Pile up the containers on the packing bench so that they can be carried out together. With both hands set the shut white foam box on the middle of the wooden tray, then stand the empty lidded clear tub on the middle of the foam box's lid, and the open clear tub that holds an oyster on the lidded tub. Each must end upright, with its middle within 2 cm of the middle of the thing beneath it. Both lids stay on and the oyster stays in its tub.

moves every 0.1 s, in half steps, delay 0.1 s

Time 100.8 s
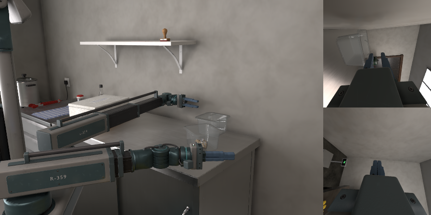C515 R557607476600501501501400500000e470605468 L551607671574501432501400499023e490605691

R498546498e500544500 L498544498e500544500
R498546498e500544500 L498544498e500544500
R498540498e500544500 L498538498e500544500
R498530498e500542500 L498528498e500542500
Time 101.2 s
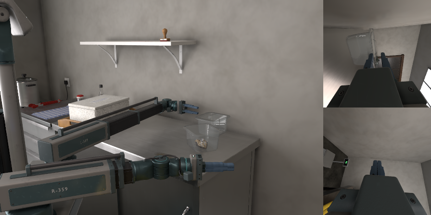C515 R557617476600501501501400500000e470615468 L551617671574501432501400500023e490615691

R498518498e500526500 L498516498e500526500
hold
hold
L500494492
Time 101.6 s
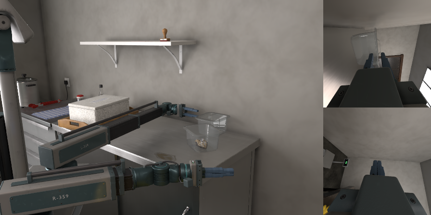C515 R557621476600500501500400500000e470621468 L551621671574500432500400501023e490621691

L505494484
L511494474500498500500
L517496467
L523496467
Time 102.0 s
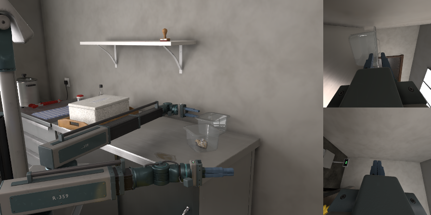C515 R557620476600500500500400500000e470620468 L552621667574499433500400501023e491620689

L525496473
L521496481
L515494482
L510494486
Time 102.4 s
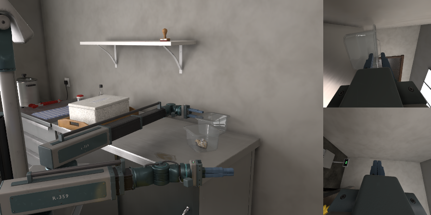C515 R557621476600500500500400500000e470620468 L557621662574500433500400501023e495620683

L506496490
hold
hold
L498496498500500500478
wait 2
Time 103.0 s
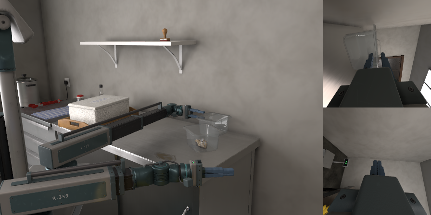C515 R557621476600500500500400500000e470620468 L559621661574500433500400501023e497620682

hold
hold
L498494496
hold
hold
